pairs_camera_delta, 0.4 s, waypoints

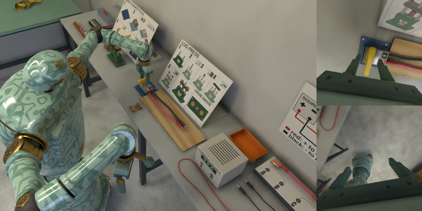R -108 234 918, -3 68 73, -15 72 -68, 110. L -80 -154 1582, -2 69 73, 54 62 -57, 50. Base. Camera 1112, 3 -68 -73

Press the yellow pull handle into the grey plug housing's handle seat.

R: position x=+0 y=+0 z=+0 | L: position x=-1 y=-4 z=-4 rotation rx=+0.2 ry=-0.1 rz=+0.1 | base forward=+0 left=+0 turn_left=+0.0
